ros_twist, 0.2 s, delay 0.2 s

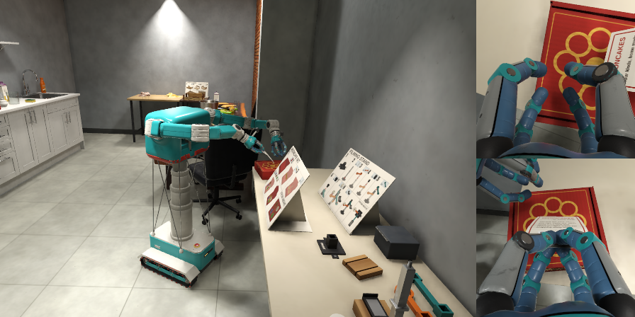R 558 122 159, 67 48 -57, 7 -80 -60, 0, tips 0 -6 122, 6 0 122, 0 6 123, -6 0 122. L 639 238 116, 48 -42 -77, -5 -89 45, 30, tips 0 22 123, 22 0 123, 0 -22 123, -21 0 123. Base. Camera 1246 -1497 700, -44 84 -32, 88 48 3

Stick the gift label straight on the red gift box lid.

right_twist: {linear: {x: 0.060, y: 0.050, z: -0.051}, angular: {x: -0.01, y: 0.01, z: 0.19}}
right_gripper: {position: 0.000}
right_thumb: {thumb_x: -0.005, thumb_y: 0.004, thumb_z: -0.002}
right_index: {index_x: 0.000, index_y: 0.000, index_z: -0.005}
right_middle: {middle_x: 0.000, middle_y: 0.005, middle_z: 0.000}
right_ring: {ring_x: 0.005, ring_y: -0.005, ring_z: 0.000}
left_twist: {linear: {x: -0.025, y: -0.003, z: -0.004}, angular: {x: 0.00, y: 0.00, z: 0.00}}
left_gripper: {position: 0.030}
left_thumb: {thumb_x: 0.000, thumb_y: 0.000, thumb_z: 0.000}
left_index: {index_x: 0.000, index_y: 0.000, index_z: 0.000}
left_middle: {middle_x: 0.000, middle_y: 0.000, middle_z: 0.000}
left_ring: {ring_x: 0.000, ring_y: 0.000, ring_z: 0.000}
cmd_vel: {linear: {x: 0.000, y: 0.000}, angular: {z: 0.00}}
